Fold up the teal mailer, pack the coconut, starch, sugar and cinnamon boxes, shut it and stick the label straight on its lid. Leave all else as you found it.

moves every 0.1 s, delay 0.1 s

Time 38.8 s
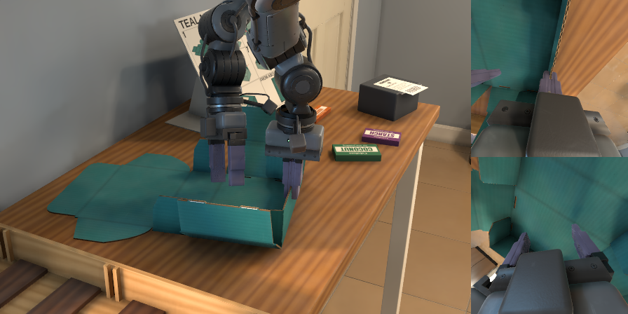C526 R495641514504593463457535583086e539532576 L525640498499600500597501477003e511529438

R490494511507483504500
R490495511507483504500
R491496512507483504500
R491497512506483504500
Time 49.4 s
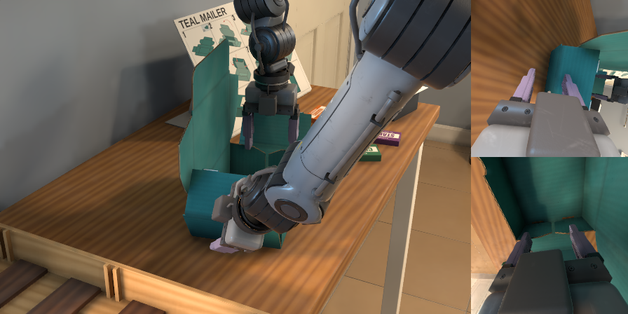C526 R517635537501600499403501523078e535516591 L496634468466564569519433571056e540531377

L510491532490500503500
L508492527486500504500
L507496522484500504500e487505516
L505504514482501504500
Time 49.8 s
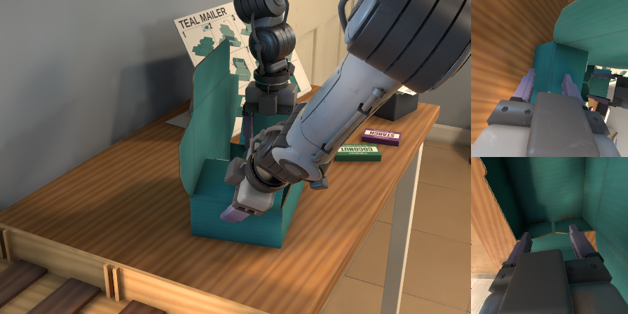C526 R517635537501600499403501523078e535516591 L500630481463573557521447582056e536533382

L503512506481500505500
L503519503481500505500
L503524504481500504500
L502526502481500504500
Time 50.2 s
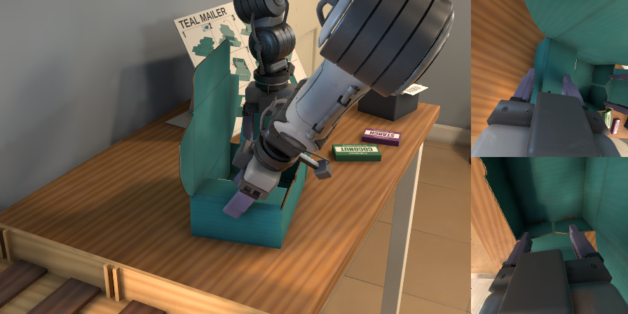C526 R517635537501600499403501523078e535516591 L500636484457583536525473593056e533539393

L501524499482500504500
L501514498489500503500
L501505498
hold
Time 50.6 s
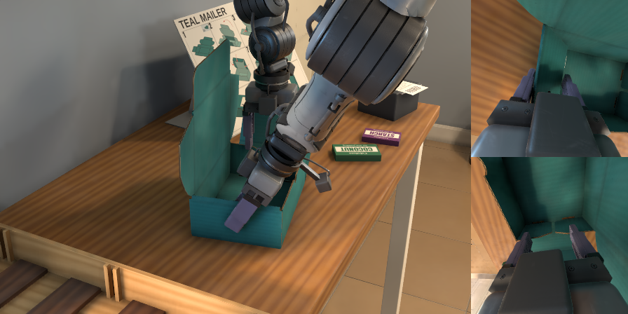C526 R517635537501600499403501523078e535516591 L501643485453586519525492596056e533543401

hold
L500506493496500501460
L499511489493500502460e497501508
L499510490495500501460
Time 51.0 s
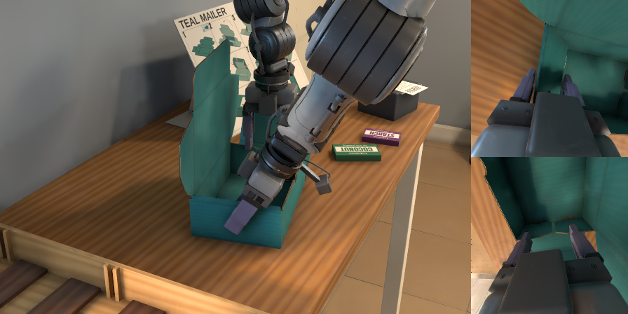C526 R517635537501600499403501523078e535516591 L500644484452586517525495597056e533543402

L498506491498500500460
L499503492499499500463
hold
L500500498499500500500
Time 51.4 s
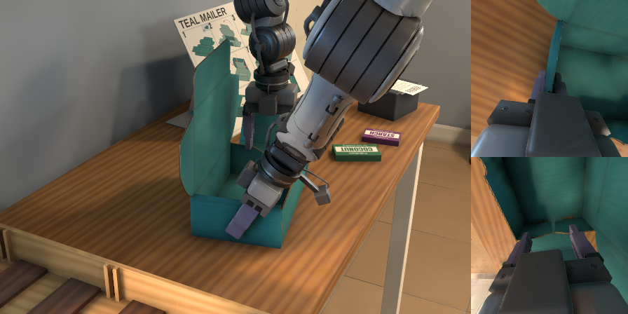C526 R517635537501600499403501523078e535516591 L500647481452587513525499597014e532543403

hold
hold
hold
hold
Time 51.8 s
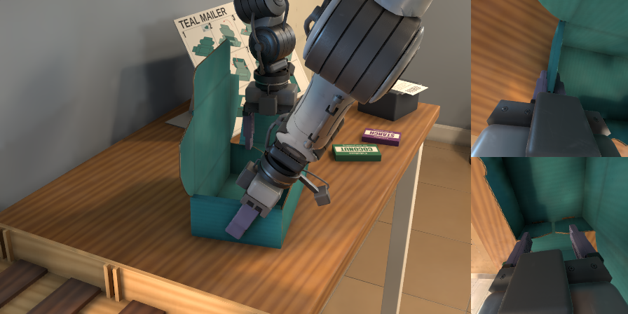C526 R517635537501600499403501523078e535516591 L500647480452587513525500597013e532543403

L501504499500500500506
L501508499
L501512499
L501517499
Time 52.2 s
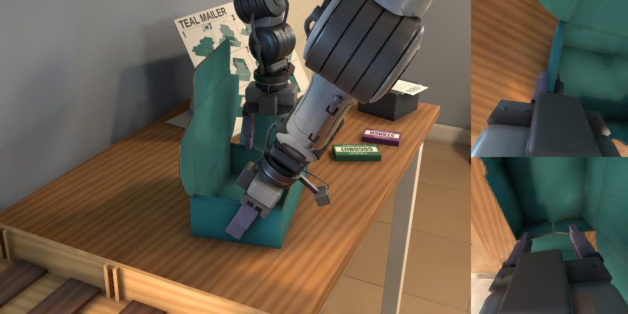C526 R517635537501600499403501523078e535516591 L500647480452587513526500597012e532543403

L501520499
L501520499500500500506
hold
hold
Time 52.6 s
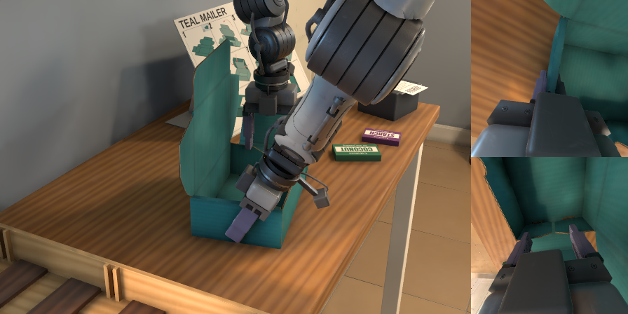C526 R517635537501600499403502523078e535516590 L500649480453588512525500597014e533544404

hold
R504492501499502500478 L500511500501500503507
R505478501497505500500 L499506500
R503471501495510501500 L499503501
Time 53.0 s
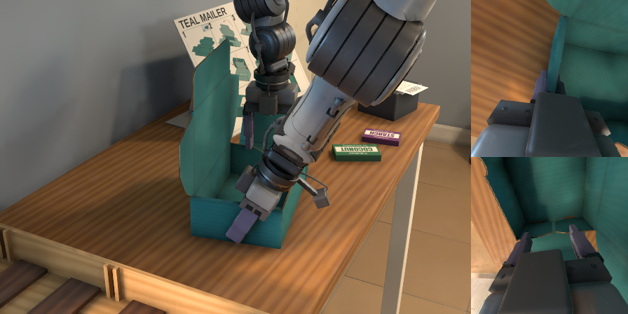C526 R519632537502600498403502525078e536514594 L500649480454588512525500597014e533545403

R503472501492515501500e513485528 L499500501
R503475503491516501500
R502477505491516501500
R504481508490517500500
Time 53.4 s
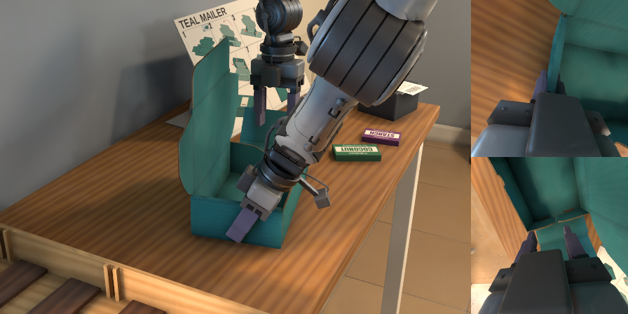C526 R520620538498599486411504545056e544509607 L500649480453587512525500597014e533544403

R505486512490517501500
R505491517490516501500
R505495520490516501500
R505497523491516501500
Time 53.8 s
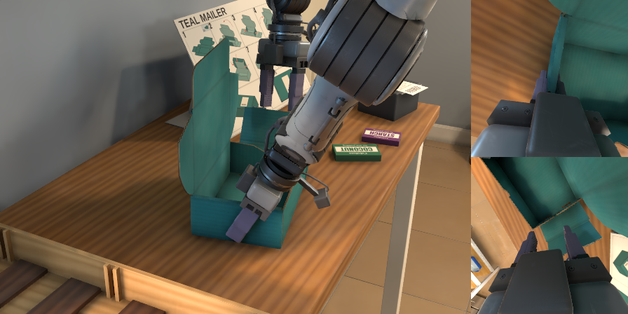C526 R522614543493596475423511563056e554507617 L500649480453587512526500597014e533544403

R505499524491516501500
R504499525490516501500
R505500526490516501500
R505500525490517501500
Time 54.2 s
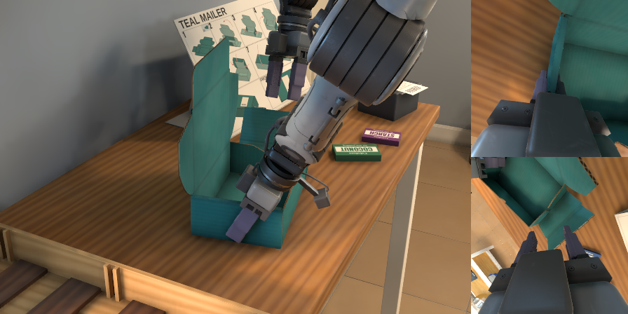C526 R524613555483591463443522579056e575504629 L500649480453587512526500597014e533544403

R504499525491517501500e529492511
R503500524491516501500e525492509
R503503523490516501500
R503507520490517501500
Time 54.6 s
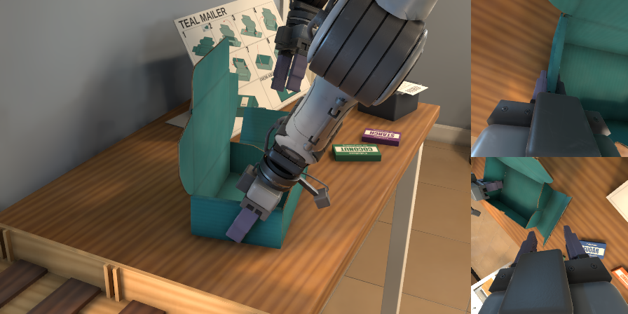C526 R525613564472586457461531587056e584501633 L500649480453588512526500597014e533544403

R502509517491517501500
R501512514491516501500
R500515511491516501500
R499520508491517501500
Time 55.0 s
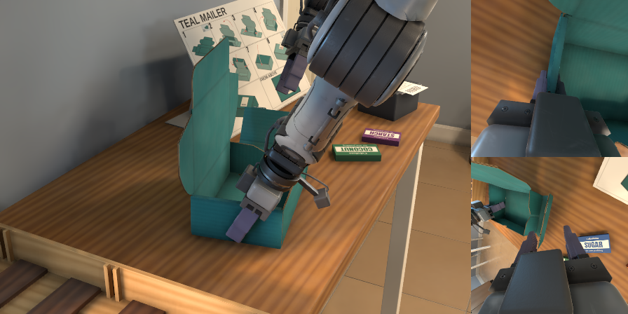C526 R526617572460579453483544588056e592502634 L500649480453587512526500597014e533544403

R498523506491517501500
R498524505491516501500
R497525504491516502500
R497525503491516502500
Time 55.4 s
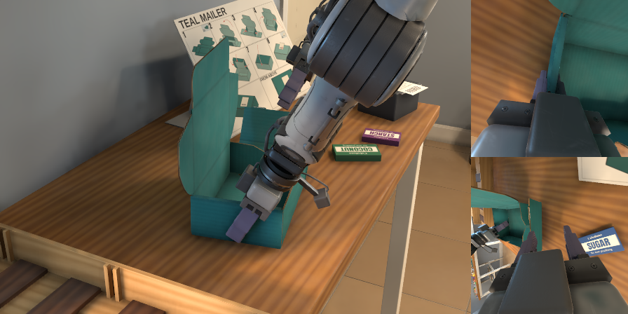C526 R526626575447572454505556583056e592511631 L500649480453587512525500597014e533544403

R498523503492515501500
R498514502495509500500
hold
hold
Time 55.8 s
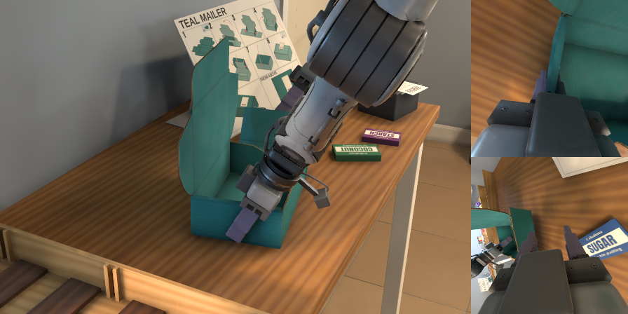C526 R525636576438566458519565573056e592521626 L500649480453587512525500597014e533544403

hold
R497500486e493504496
R493501472499500501500e489509493
R490501466
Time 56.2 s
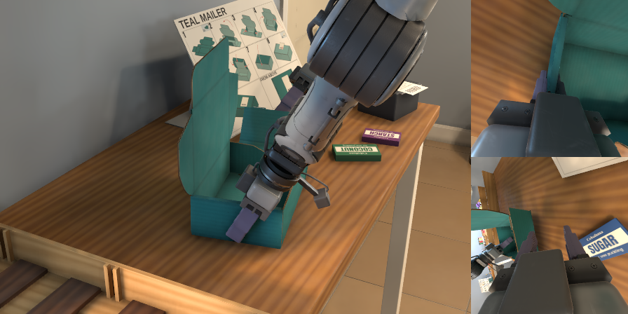C526 R523635572437565458519566573056e590523625 L500649480453587512525500597014e533544403

R492501468499500500500
R492501468498500500500
R492500468
R491495467
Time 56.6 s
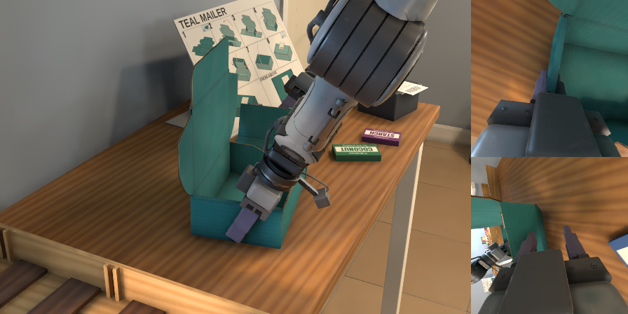C526 R520636560437564456519567571056e587527622 L500649480453588512525500597014e533544403

R491490466502500499500e488504493 L499501501
R491489466506500498500e485503493
R491490468510500498500e484504492
R493492473514500497500
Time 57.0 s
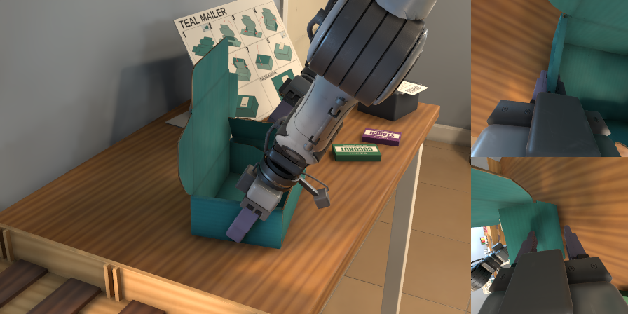C526 R516632545437566459520565574056e582529618 L500649480453587512525500597014e533544403

R494495478517499495500
R496504486518499495500
R498512494519500495500
R500519496519500495500
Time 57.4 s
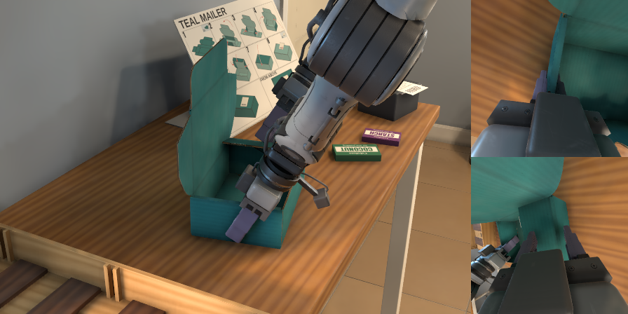C526 R513632535442579479523541588056e573534611 L500649480453587512525500597014e533544403

R500523496519500495500
R500525498519500494500e483517472
R501523501517501495500e486514474
R500514502510500497500
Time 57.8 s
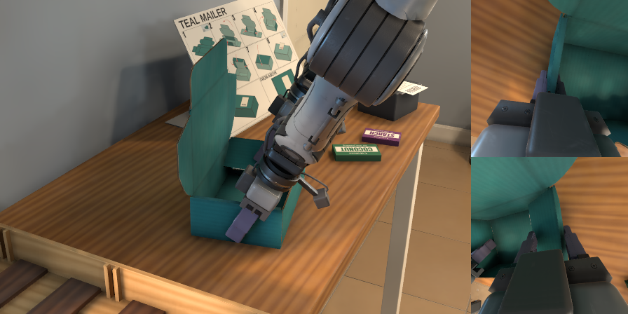C526 R513641534449586502525513596056e567541600 L500649480453587512525500597014e533544403

R501506502504500499500
hold
R500500501
R500501502501500499460
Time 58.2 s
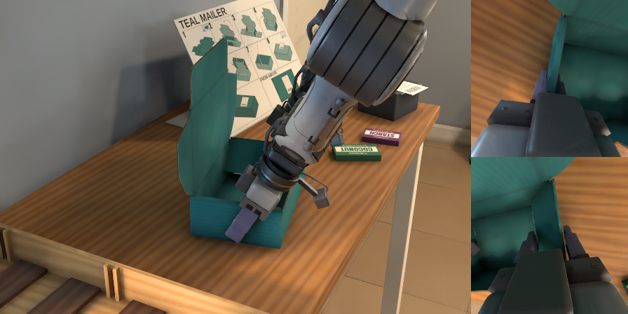C526 R513643534450586507525507596056e566542598 L500649480453587512525500597014e533544403

R501505505504500498460
R503510509506500498460
R503509510505500499500
R502506509502500500460
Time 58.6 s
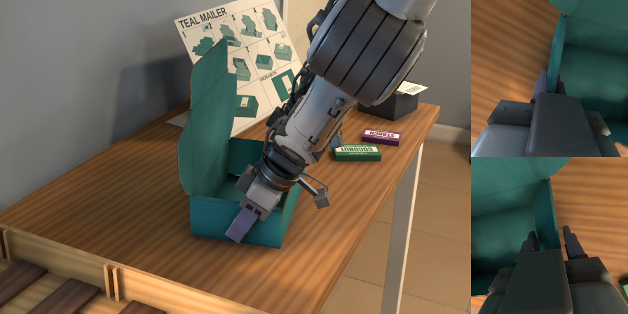C526 R514646536452587512525501597040e566543597 L500649480453587512525500597014e533544403

R501503508501500500467
hold
hold
hold
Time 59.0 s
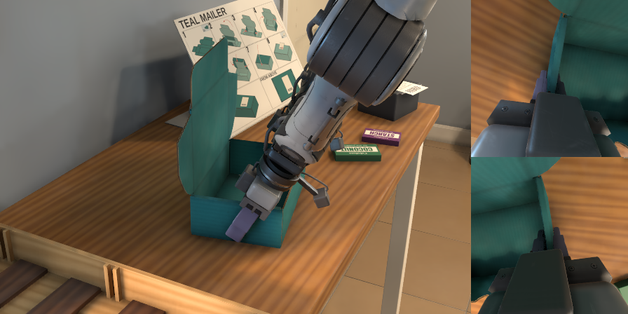C526 R514647538452587512525500597016e567542597 L500649481453587512525500597014e533544403

hold
hold
hold
hold
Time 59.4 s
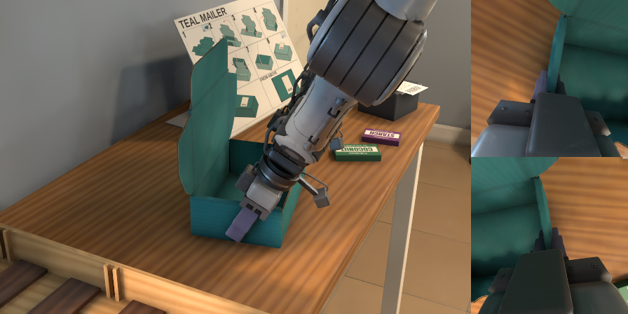C526 R514647539452587513525500597013e567542597 L500649481453587512525500597014e533544403

hold
hold
R500504499500500500506
R500508499
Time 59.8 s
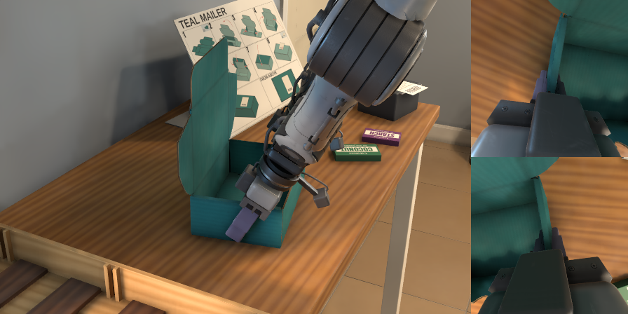C526 R514647539452587513525500597012e567543597 L500649481453587512525500597014e533544403

R500512499
R501516499
R501519499
R501519499500500500506
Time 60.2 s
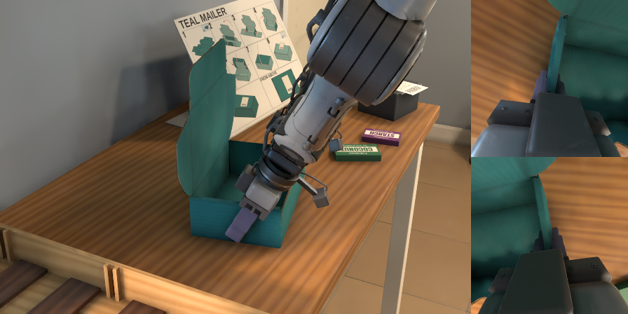C526 R514648539452587513525500597014e567543596 L500649481453588512525500597014e533544403

R501518499
hold
hold
hold
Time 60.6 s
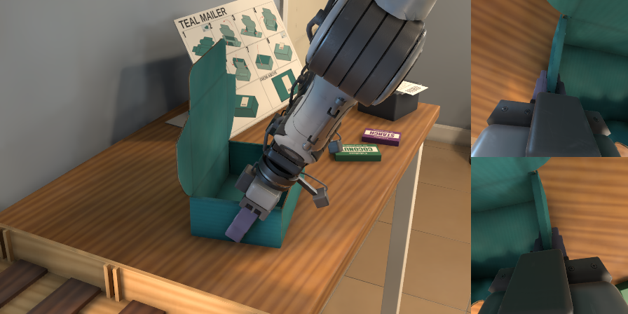C526 R514649539454588512526500597014e568544596 L499649481453587512525500597014e533544403

hold
hold
R500514499501500503540 L500501499500500502540
R500514499501500503540 L500501499500500502540
R500514499501500503540 L500501499501500502540
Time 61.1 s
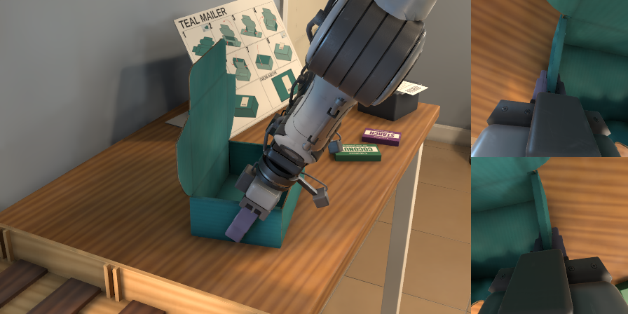C526 R514649539454588512526500597014e568544596 L499649481453587512525500597014e533544403

R500514499501500503540 L500501499501500502540
R500514500501500503540 L500501499501500502540
R500513500502500504540 L500501500500500502540
R499513500502501504528 L500501500500500502540
